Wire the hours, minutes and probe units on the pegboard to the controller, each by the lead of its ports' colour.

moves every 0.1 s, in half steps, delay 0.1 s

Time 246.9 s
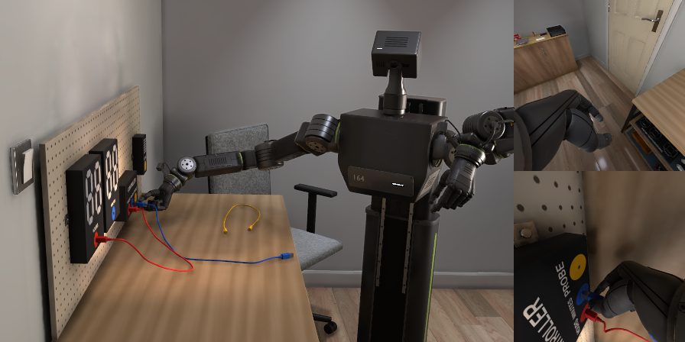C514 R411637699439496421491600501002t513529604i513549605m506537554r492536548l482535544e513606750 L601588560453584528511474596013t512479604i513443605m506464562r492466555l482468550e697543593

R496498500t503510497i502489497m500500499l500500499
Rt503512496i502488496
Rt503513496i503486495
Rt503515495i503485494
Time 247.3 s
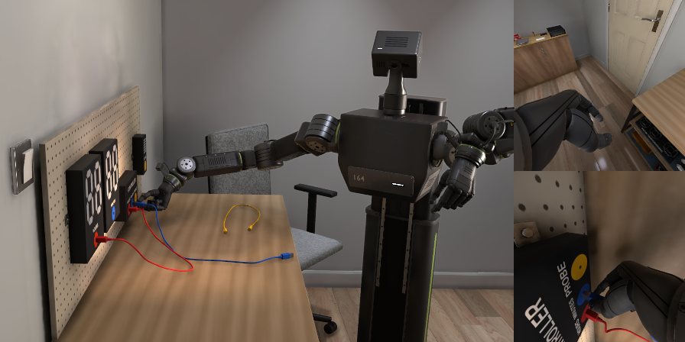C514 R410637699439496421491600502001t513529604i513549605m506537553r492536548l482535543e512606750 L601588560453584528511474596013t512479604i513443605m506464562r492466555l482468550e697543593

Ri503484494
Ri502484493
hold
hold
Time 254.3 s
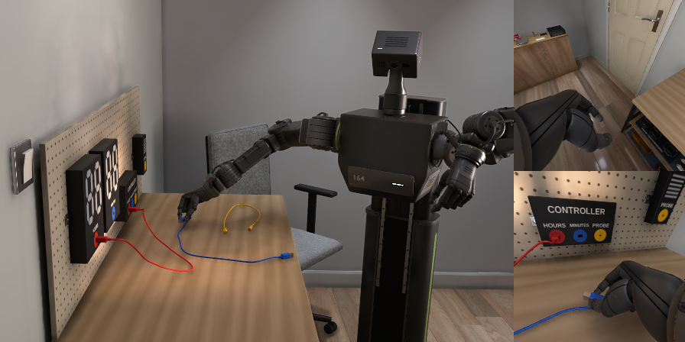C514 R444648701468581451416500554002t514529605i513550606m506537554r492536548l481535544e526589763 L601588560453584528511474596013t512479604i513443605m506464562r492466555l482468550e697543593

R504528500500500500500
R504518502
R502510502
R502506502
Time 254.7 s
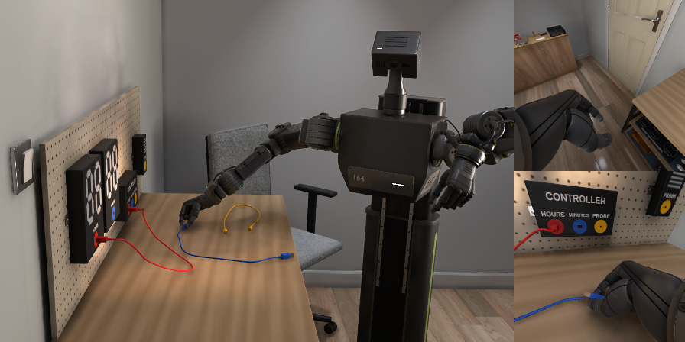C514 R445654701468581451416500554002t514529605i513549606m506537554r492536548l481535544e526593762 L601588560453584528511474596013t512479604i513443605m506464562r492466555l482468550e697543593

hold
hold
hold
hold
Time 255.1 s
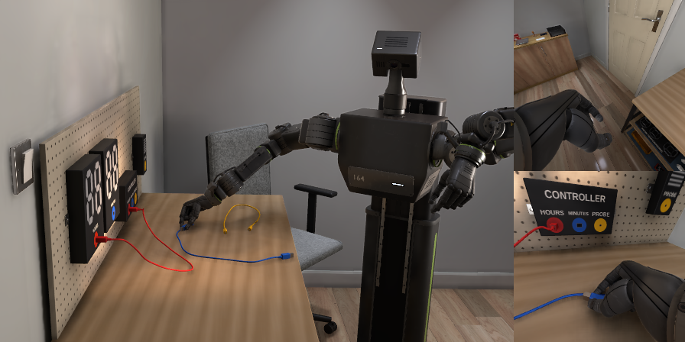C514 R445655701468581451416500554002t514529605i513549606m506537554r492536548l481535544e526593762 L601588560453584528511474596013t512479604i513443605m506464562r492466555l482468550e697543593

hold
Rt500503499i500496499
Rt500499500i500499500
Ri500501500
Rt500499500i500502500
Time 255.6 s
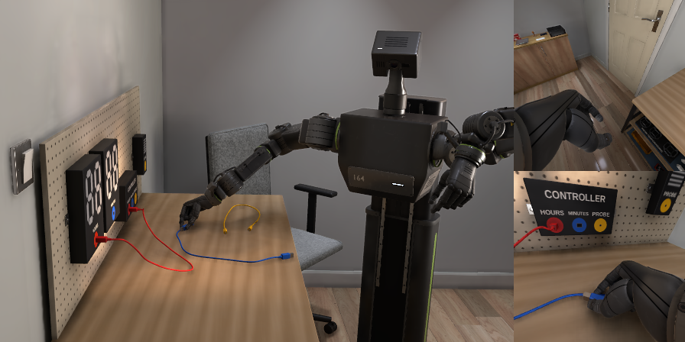C514 R446655701468581451416500554003t514528605i513550606m506537554r492536548l481535544e526593762 L601588560453584528511474596013t512479604i513443605m506464562r492466555l482468550e697543593

Rt500498500i500503500
Rt500497500
Rt499494500i499506500m500500502r500500501l500500501
Rr500500503l501498504
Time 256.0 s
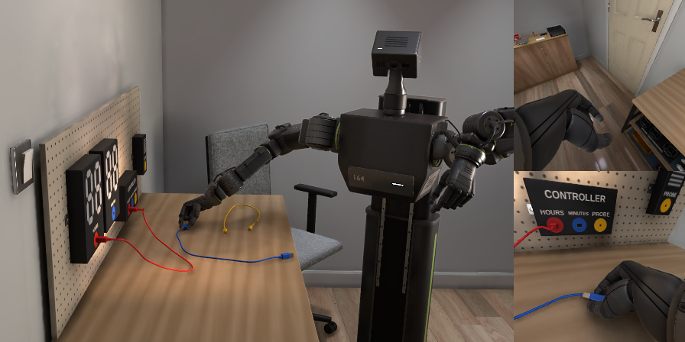C514 R446655701468581451416500554007t514525605i513553606m506537554r492536548l481535544e526593762 L601588560453584528511474596013t512479604i513443605m506464562r492466555l482468550e697543593

Rm499499506r500499504
Rl500499502
Rm499501503r500498503l500500501
Rm500500502r500498503l500500501
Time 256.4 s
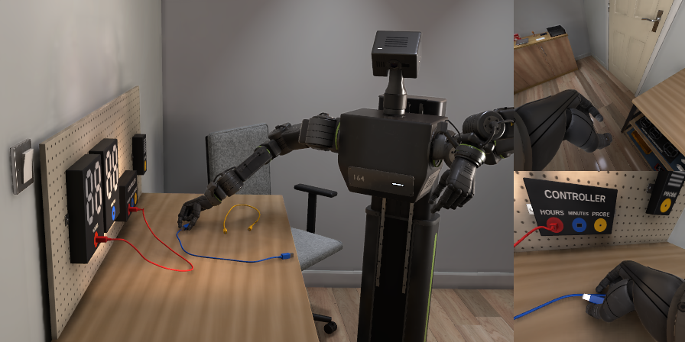C514 R446655701468581451416500554013t513521605i512558606m505536560r492535552l482533547e526593762 L601588560453584528511474596013t512479604i513443605m506464562r492466555l482468550e697543593

R502496502m500500502l501499502
R502492504m500500503r500500502
R505484510m500500502
R509472519l500500501e507464510
R513462525e513450515
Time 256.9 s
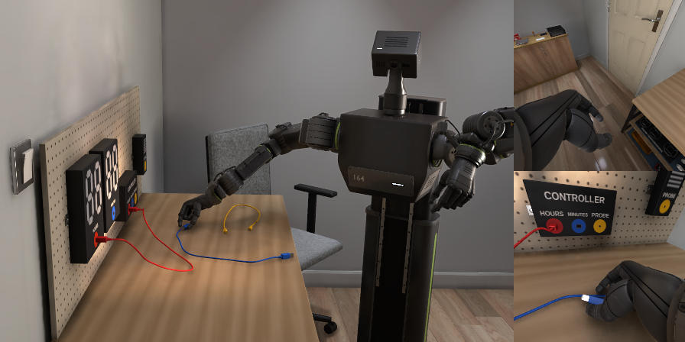C514 R446654702468581451416500554014t513521605i512558606m505537562r492533555l482532549e527592762 L601588560453584528511474596013t512479604i513443605m506464562r492466555l482468550e697543593

R514456527e517446515
R514458527l500501501e521452513
R513462523e521460511
R511472519e514464507
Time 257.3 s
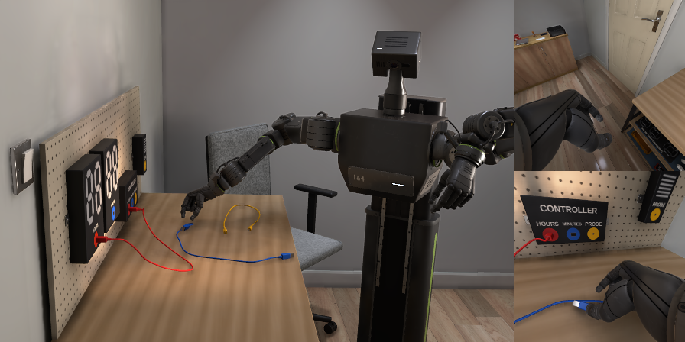C514 R448647706468581451416500554014t513521605i512558606m505536562r492534555l482532550e530583765 L601588560453584528511474596013t512479604i513443605m506464562r492466555l482468550e697543593

R507482512e504470502
Re500478502
hold
R500498500
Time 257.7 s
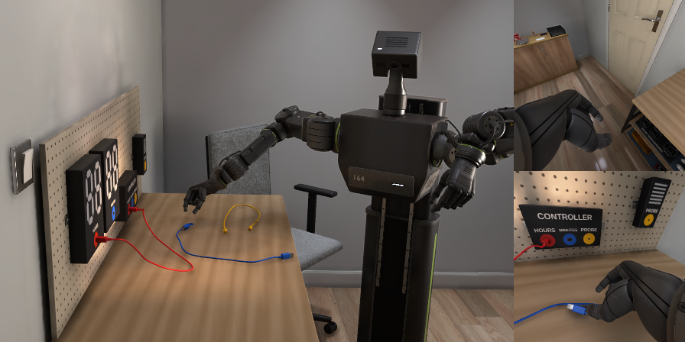C514 R449643709468581451416500554014t513521605i512558606m505536562r492534555l482533550e531578766 L601588560453584528511474596013t512479604i513443605m506464562r492466555l482468550e697543593

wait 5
R500500500
hold
hold
R500504498505498510500t499502500i500498500
R500508494513494519500e504524500
R501516490518490529500e500536496
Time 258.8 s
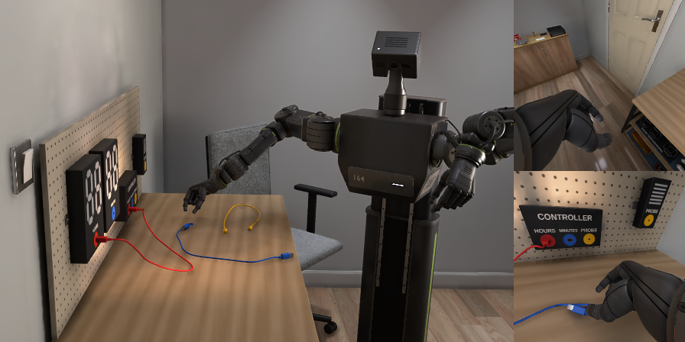C514 R449644708468581451416499554013t513521605i512558606m505536562r492534555l482533550e531578766 L601588560453584528511474596013t512479604i513443605m506464562r492466555l482468550e697543593

R499524486520490533500t500501500e492538494
R497534480516490531500e483538491
R495540478513494523500
R495540482507496512500
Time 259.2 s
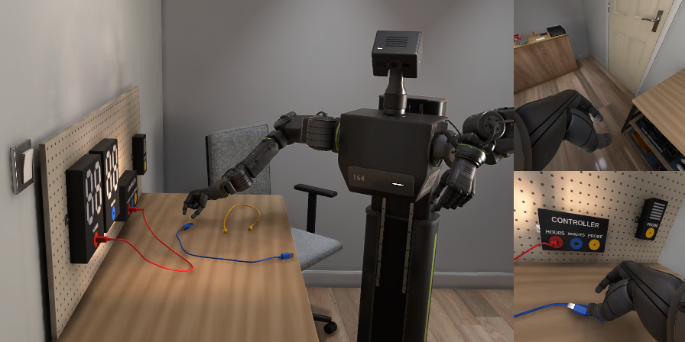C514 R448647706456579458415478548011t512523605i512556606m505536562r492534555l482533550e530585765 L601588560453584528511474596013t512479604i513443605m506464562r492466555l482468550e697543593

R497534486
R496526492
R498518494
R498510496
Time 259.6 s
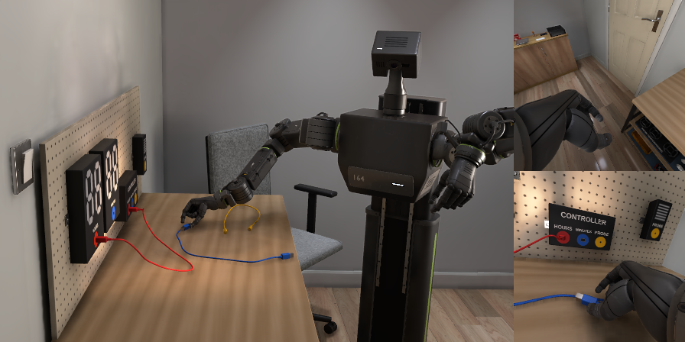C514 R447654704452578459416472546011t512523605i512556606m505536562r492534555l482533550e527590763 L601588560453584528511474596013t512479604i513443605m506464562r492466555l482468550e697543593

R500506500
R500504500
Rt499498500
Rt498497500
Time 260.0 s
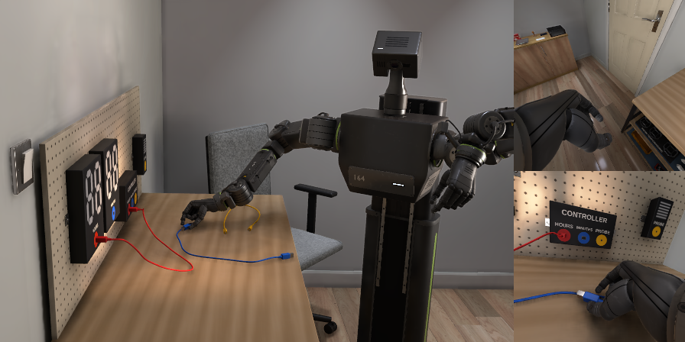C514 R447655703452578459416472546009t514525604i512556606m505536562r492534555l482533550e527591763 L601588560453584528511474596013t512479604i513443605m506464562r492466555l482468550e697543593

hold
Rt497496500
hold
Rt497496501
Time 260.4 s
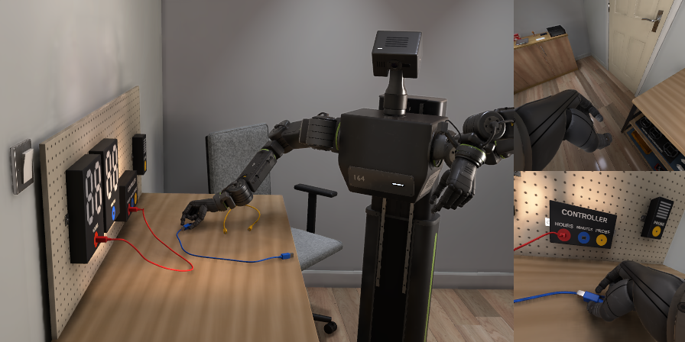C514 R447655703452578459416472546009t514525604i512556606m505536562r492534555l482533550e527591763 L601588560453584528511474596013t512479604i513443605m506464562r492466555l482468550e697543593

Rt497495501
hold
Rt498498501i501495500
Rt499502501i501493500
Ri501493500
Rt499503500i501493499
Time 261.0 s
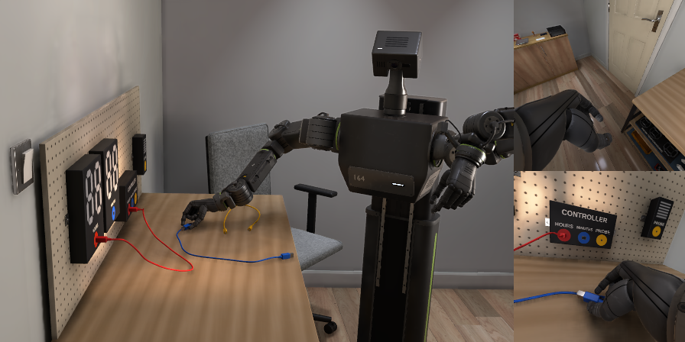C514 R447655703452578459416472546008t514525604i513554606m505536562r492534555l482533550e527591763 L601588560453584528511474596013t512479604i513443605m506464562r492466555l482468550e697543593

Rt499504500i501493500
Rt498502499i500496499
Rt499508497i501490496m500500499r500500499l500500499
Rt500514495i503484493m500500497r500500497l500500498
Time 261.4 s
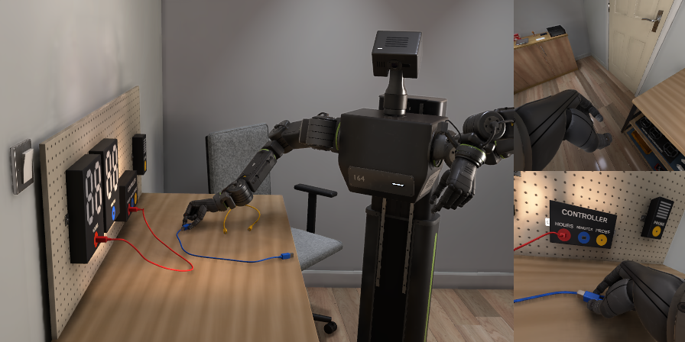C514 R447655703452578459416472546003t514527605i514549607m505536562r492534555l482533550e527591763 L601588560453584528511474596013t512479604i513443605m506464562r492466555l482468550e697543593

Rt500516494i503483492l501500498
Ri502484493m500500497l501500498
Rm500500497r500500498l501500498
Rt500514496i500486494r500500498
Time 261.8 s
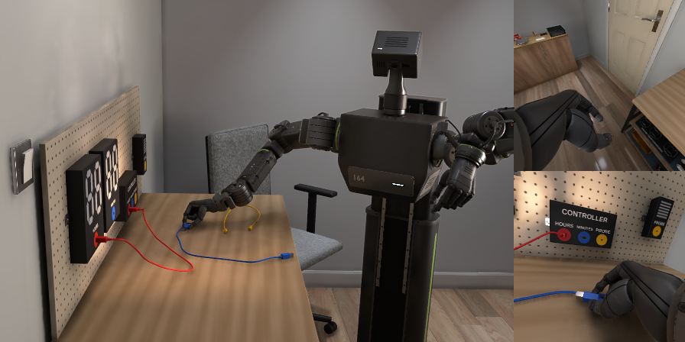C514 R447655703452578459416472546001t514528604i516547606m505536559r492534553l482533548e527591763 L601588560453584528511474596013t512479604i513443605m506464562r492466555l482468550e697543593

Rt500512496i502487495m500500497r500500498l500500498
Rt500511497i502489496r500500498l500500498
Rt500512496i502487495m500500497r500500498
Rt500508498i502492497r500500498l500500498
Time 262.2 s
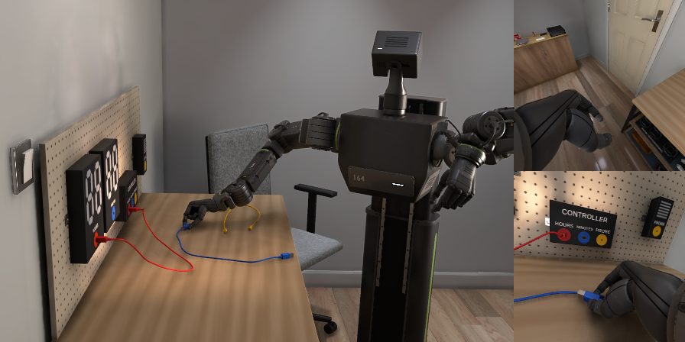C514 R447655703452578459416472546001t514528604i513547605m505537556r492533550l482533546e527591763 L601588560453584528511474596013t512479604i513443605m506464562r492466555l482468550e697543593

Rt499507498i501493497m500500498r500501498
Ri501492497m500501499l500501499
Rm500501499l500501499
Rr499501500
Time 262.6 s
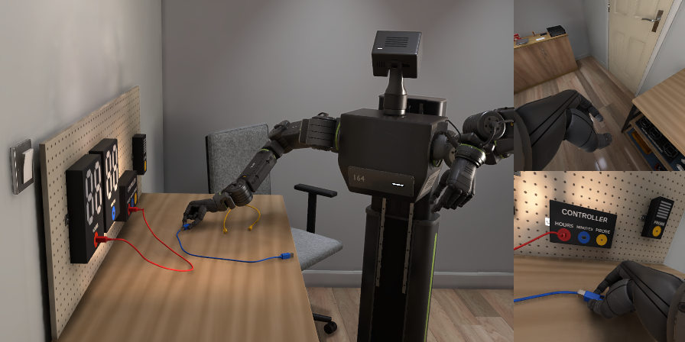C514 R447655703452578459416472546002t514528604i513548605m505538554r492534548l482534544e527591763 L601588560453584528511474596013t512479604i513443605m506464562r492466555l482468550e697543593

hold
R500498500r499501500
R500492500r500501500
R500484500m500500501
R500476500500500498500
R500472502495506490500
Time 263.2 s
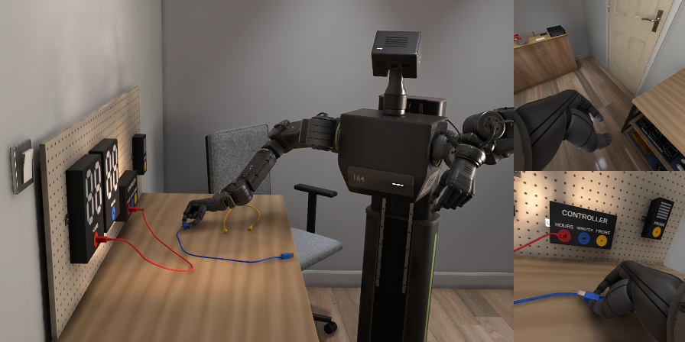C514 R447654703452578459416472546002t513528604i513548605m505538554r491535548l482534544e527591763 L601588560453584528511474596013t512479604i513443605m506464562r492466555l482468550e697543593

R498468502489512481500
R494470500486518473500
R492472500484520469500
R490476497480522467500
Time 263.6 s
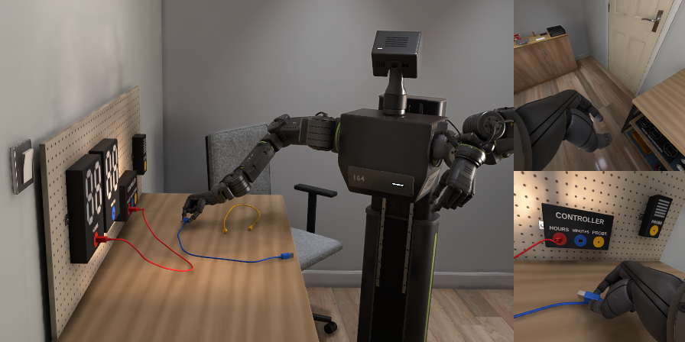C514 R447649703457580458416482551002t513528604i513548605m505538554r492535548l482534544e525585763 L601588560453584528511474596013t512479604i513443605m506464562r492466555l482468550e697543593

R490478499478522465500t501507498
R490480499476522466500
R490482499476522468500t502509498i502490497m500500499
R488484499476522468500t502510497i502489496l500501500
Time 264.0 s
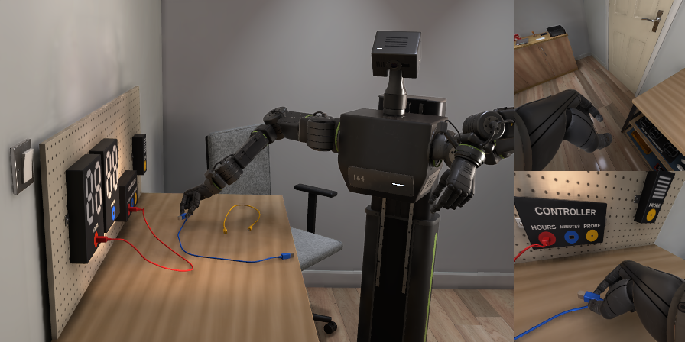C514 R445645703468582453422506563002t513528604i513548605m505538554r492535548l482534544e521578762 L601588560453584528511474596013t512479604i513443605m506464562r492466555l482468550e697543593

R488486499474522470500t501509498i502490497r500501499
R488486499472522470500t500507498i501492498
R488486499472522472500t500509497i501491497
R486488501470522472500t501507498i501492497
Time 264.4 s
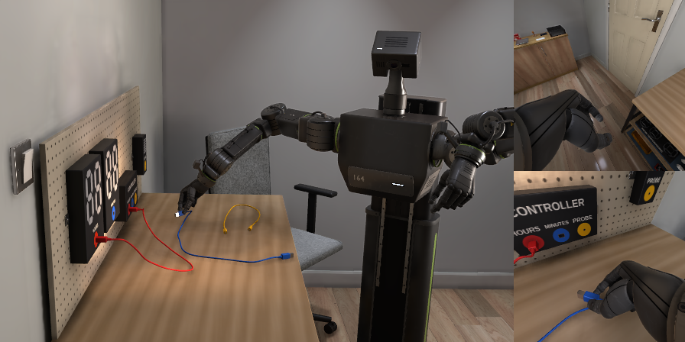C514 R444643702476580445433527569002t514528604i514548606m505538553r492536548l482535543e518575761 L601588560453584528511474596013t512479604i513443605m506464562r492466555l482468550e697543593

R486490501470522474500t501509497i502490496
R486490499467524476500t501510497i502489496
R486490499467524478500t501512496i502487495l500500499
R484490499467524480500t501510497i501489496m500500499
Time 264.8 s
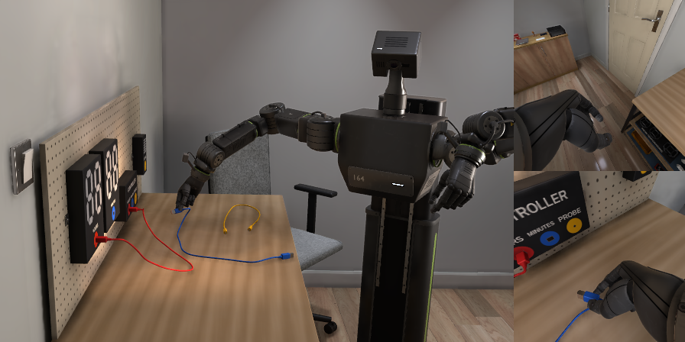C514 R441641702480571433451552570002t514528604i514548606m505538553r492536547l482535543e517575760 L601588560453584528511474596013t512479604i513443605m506464562r492466555l482468550e697543593

R484492499467522480500t501509497i501491497
R484494499465522480500t501510496i502489496
R484494499465522482500t500509497i501491497
R484496501465524484500t500507498i501492497e504530500
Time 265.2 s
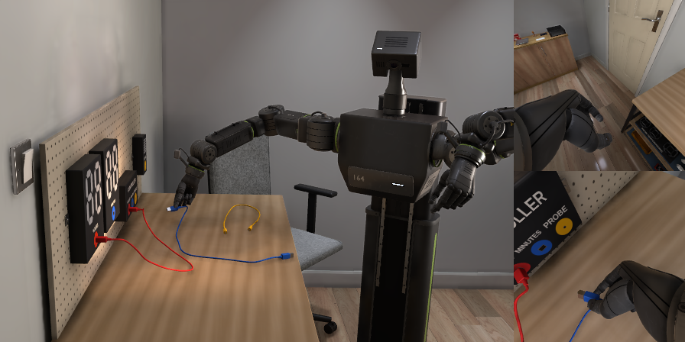C514 R438639701478559422468571563002t514528604i513548606m505538553r492536547l481535543e516576760 L601588560453584528511474596013t512479604i513443605m506464562r492466555l482468550e697543593

R482496501463524486500m500500501e504528500
R482496501463524488500l501500501e502534498
R480496499463524488500i501493498
R478496499463524490500r500499501
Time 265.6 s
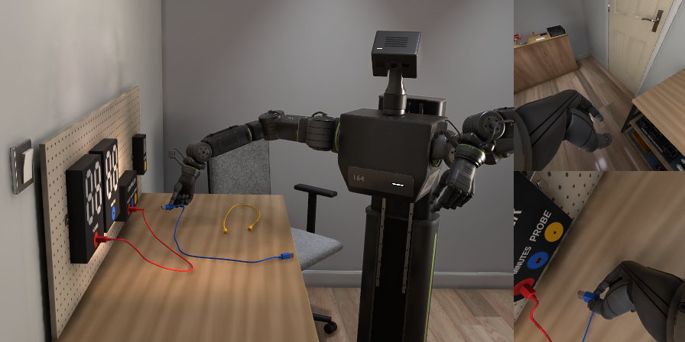C514 R435638701473546415482584551003t514528604i513548605m505538553r492536547l481535543e516581760 L601588560453584528511474596013t512479604i513443605m506464562r492466555l482468550e697543593

R478498497463524490500t501508498i502492498
R476498497462524492500i502491497
R474498496462524494500
R468500498462524496500t500507498i500492497
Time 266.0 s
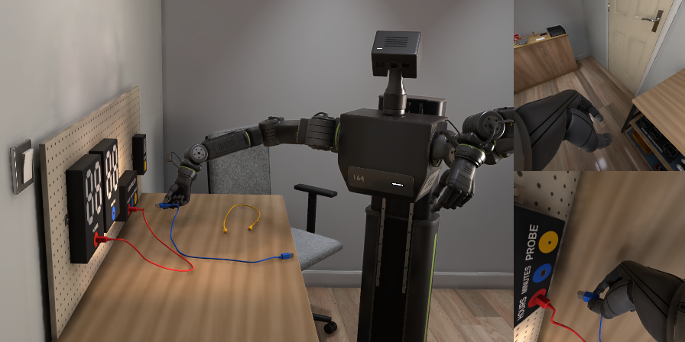C514 R430637700463528412494594532002t514528604i514548606m505538553r492536548l482535543e516587759 L601588560453584528511474596013t512479604i513443605m506464562r492466555l482468550e697543593

R466500498462524498500t501509497i501491496
R462500496464522498500t501511497i501489496r500501499
R462500496470518498500t501512496i502488495m500500499
R460500496482512499500t501514495i502486495l500500499
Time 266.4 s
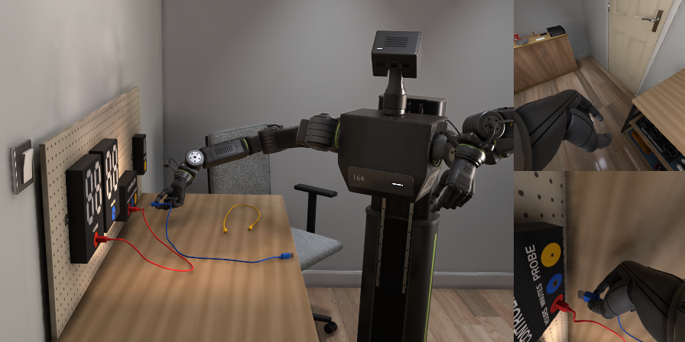C514 R424637699451509413500599510002t514528604i513548605m505538553r492535548l482535543e516594757 L601588560453584528511474596013t512479604i513443605m506464562r492466555l482468550e697543593

R460500498t501515495i503484494
R468500498t501510497i502489496
R478500501t500506498i501492497
Rm500500501l500500501
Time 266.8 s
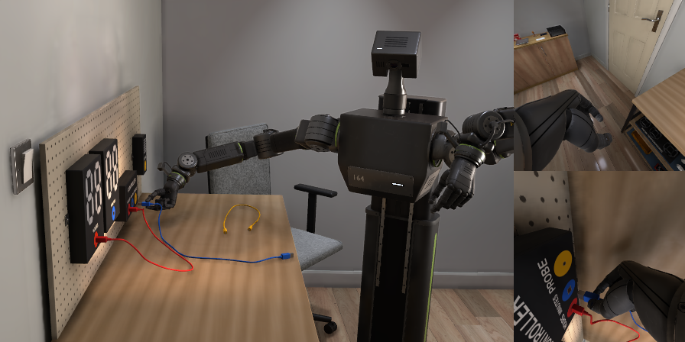C514 R417637699445501416502600500002t514528604i514548606m505538553r492536547l482535543e512597753 L601588560453584528511474596013t512479604i513443605m506464562r492466555l482468550e697543593

R496500500
R500498500i501493498r500499501
hold
hold
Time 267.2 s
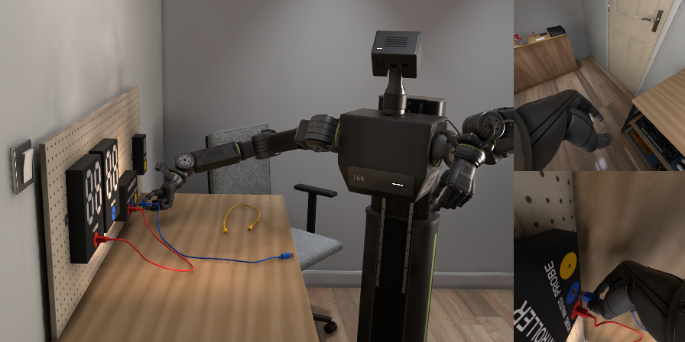C514 R415637699445501416502600500003t514527604i513547605m505538553r492536547l482535543e510597752 L601588560453584528511474596013t512479604i513443605m506464562r492466555l482468550e697543593

hold
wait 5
R500496502500500498500
R498494504502500496500
R496494504502500494500
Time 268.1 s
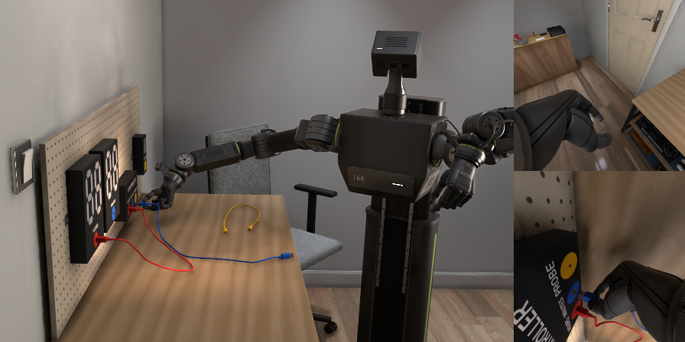C514 R414637699445501417502600500003t514528604i513548606m505538553r492535548l482535544e510597752 L601588560453584528511474596013t512479604i513443605m506464562r492466555l482468550e697543593

R496496502502500494500
R496498502
R496498502
R496498502
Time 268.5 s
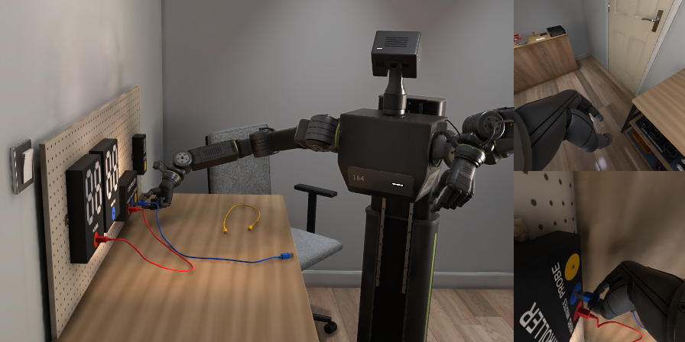C514 R413637699445504417505600501003t514528604i513548606m505538553r492535548l482535544e508595752 L601588560453584528511474596013t512479604i513443605m506464562r492466555l482468550e697543593

R496498500
hold
R498498500
hold
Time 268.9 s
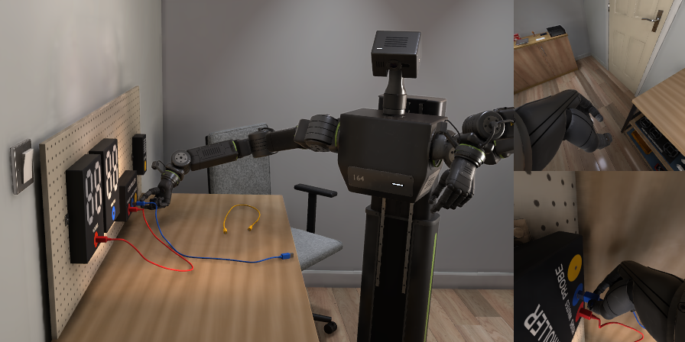C514 R412637699445504417505600501003t514528604i513548606m505538553r492535548l482535544e508595751 L601588560453584528511474596013t512479604i513443605m506464562r492466555l482468550e697543593

hold
hold
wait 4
R500498500
R496498500
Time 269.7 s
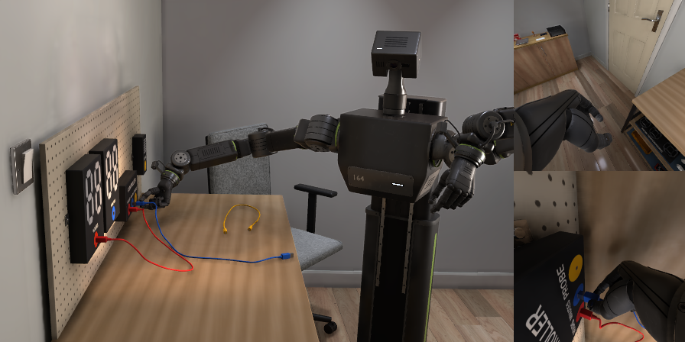C514 R412637699445504417505600501003t514528604i513548606m505538553r492535548l482535544e507595751 L601588560453584528511474596013t512479604i513443605m506464562r492466555l482468550e697543593

R494498500
R494498500
R494498500
R492498500t502509498i502490497
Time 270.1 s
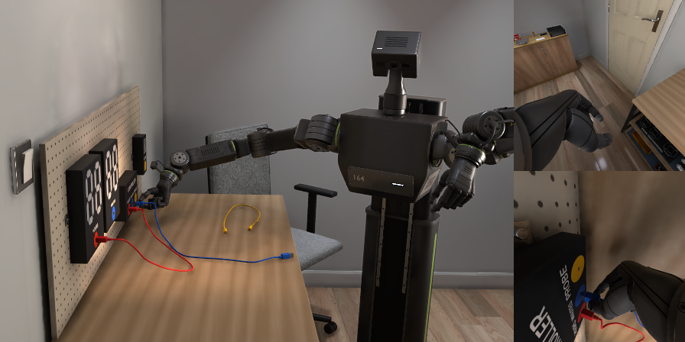C514 R411637699445504417505600501002t513528604i513548606m505538553r492535548l482535544e507595750 L601588560453584528511474596013t512479604i513443605m506464562r492466555l482468550e697543593

Rt502510497i502489496r500501499
R494498500t502512497i502487495
Rt503513496i503485494m500500499l500500499
Rt503515495i503484493
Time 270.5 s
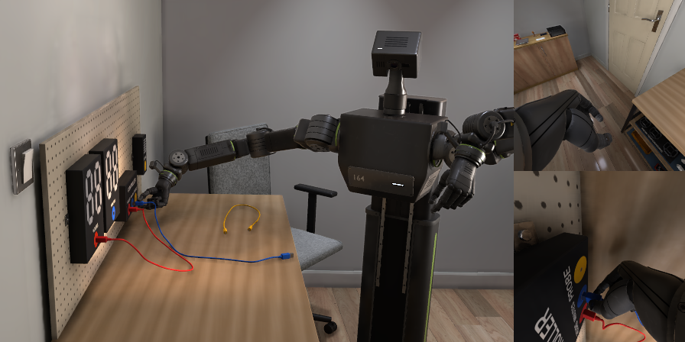C514 R410637699445504417505600501002t513528604i513548606m505538553r492536547l482535544e506595750 L601588560453584528511474596013t512479604i513443605m506464562r492466555l482468550e697543593

Rt503516494i503483493
hold
hold
Rt501508498i501491497
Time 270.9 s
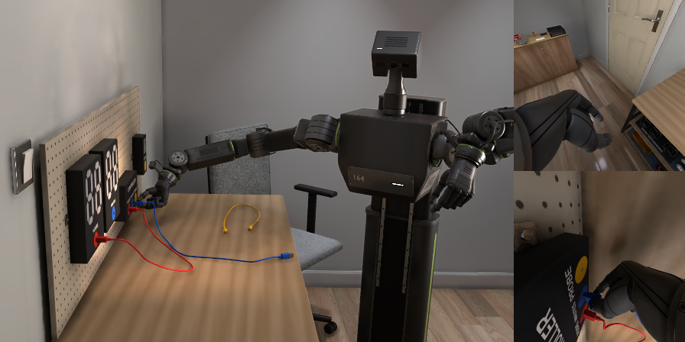C514 R410636699445504417505600501001t514529604i514548606m506538553r492536547l481535543e506595750 L601588560453584528511474596013t512479604i513443605m506464562r492466555l482468550e697543593

R502500498t500499500i501500500
Ri500501500
Rt500498500i500501500
R508498500t501498500i500502500
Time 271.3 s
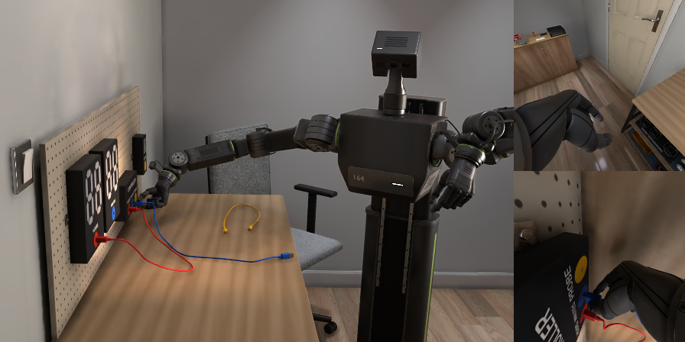C514 R410637699445504417505600501004t513527604i514549606m506538553r492536547l481535543e506595750 L601588560453584528511474596013t512479604i513443605m506464562r492466555l482468550e697543593

R514496501t501497500i500502500
R520496501i500503500
R524496501t499499500i499504499m500499502r500499502l500499502
R522498501m500500505r500498503l500499503
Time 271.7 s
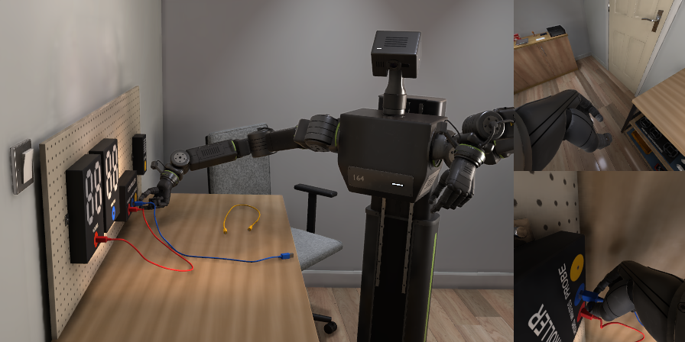C514 R412636699445504417505600501008t514524604i514552606m506538553r492536547l481535543e507595751 L601588560453584528511474596013t512479604i513443605m506464562r492466555l482468550e697543593

R520498501m500500505r500498506l501498505
R514498501m500500504l501500503
Rl500500503
R504498500m500500502r500500502l500500501
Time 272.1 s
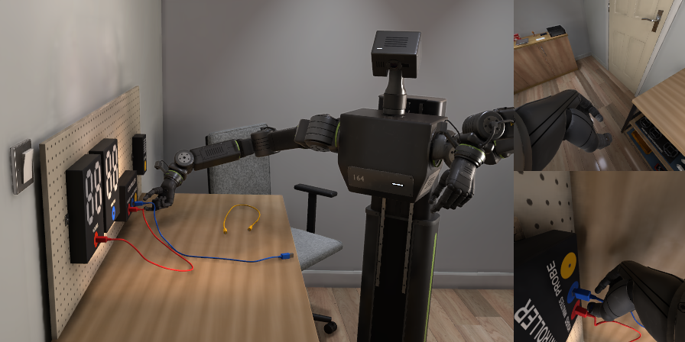C514 R415636699445504417505600501009t513524604i513555605m506537557r492534552l482533547e510595753 L601588560453584528511474596013t512479604i513443605m506464562r492466555l482468550e697543593

Rr500500502l500500501
Rm500500502l501499502
Rl500500501
Rm500500502l500500501
Rl500500501
Rm500500502
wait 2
R502494500
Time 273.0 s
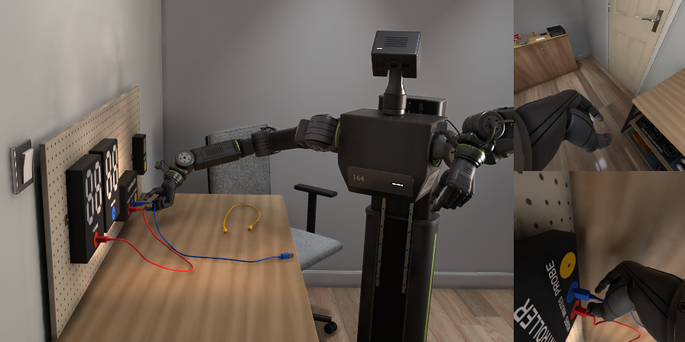C514 R415636699445504417505600501009t513524604i513555605m506537562r492534555l482533550e510595753 L601588560453584528511474596013t512479604i513443605m506464562r492466555l482468550e697543593

R500492500
R500488500
R498486500
R498486502
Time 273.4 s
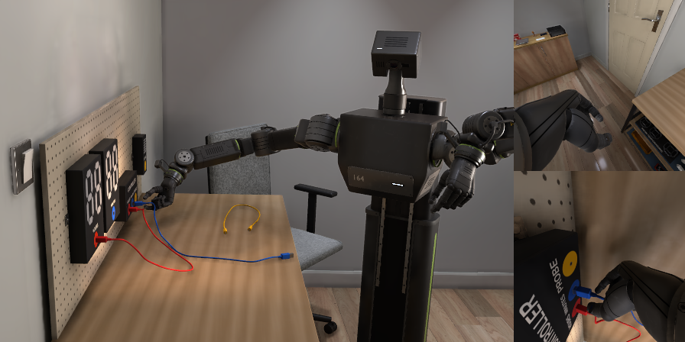C514 R415635699445504417505600501009t513524604i513555605m506537562r492534555l482533550e510594753 L601588560453584528511474596013t512479604i513443605m506464562r492466555l482468550e697543593

R498488502
R498492502
R496496500i500499500
R492498500i500498500
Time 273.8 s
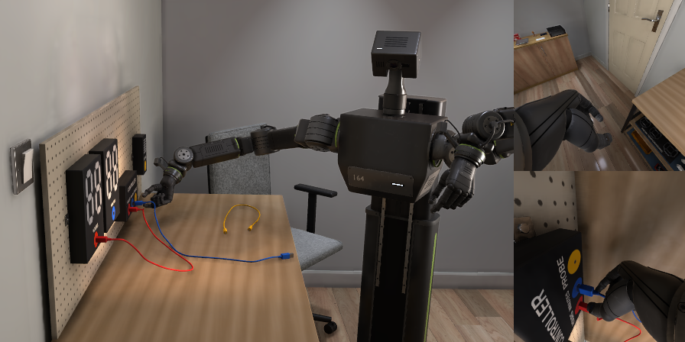C514 R414634699445504417505600501010t513524604i513556605m506537562r492534555l482533550e509593753 L601588560453584528511474596013t512479604i513443605m506464562r492466555l482468550e697543593

R490496497i500497500
R488496497
R486494497i500496500
R486496497
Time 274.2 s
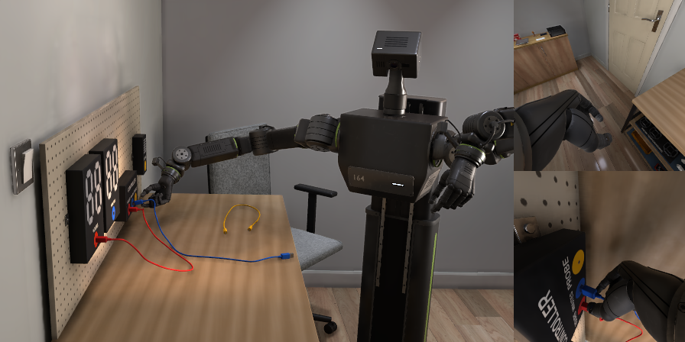C514 R413633699445504416505600501009t513524604i513556606m506537562r492534555l482533550e508593752 L601588560453584528511474596013t512479604i513443605m506464562r492466555l482468550e697543593

R488496499i500496499
R490498497
R492496500i501495499
R496498500i500497499
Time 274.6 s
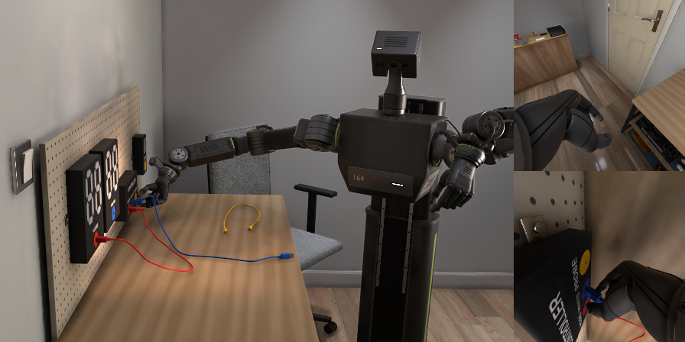C514 R410633699445504416505600501009t513524604i513554605m506537562r492534555l482533550e506593750 L601588560453584528511474596013t512479604i513443605m506464562r492466555l482468550e697543593

hold
hold
Ri500499500
hold
